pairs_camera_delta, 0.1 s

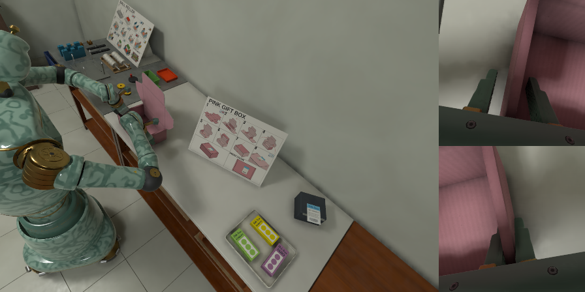R -346 -23 1187, 15 39 91, 65 65 -39, 9. L -487 -169 1269, 17 38 91, 64 66 -39, 40. Base. Camera 981, 17 -62 -76

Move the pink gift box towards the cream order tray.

R: position x=+0 y=+0 z=+0 rotation rx=+0.1 ry=+0.2 rz=-0.1 grip=-9 | L: position x=+0 y=-27 z=-39 rotation rx=-0.5 ry=-0.7 rz=+0.5 grip=-4 | base forward=+0 left=+0 turn_left=+0.0
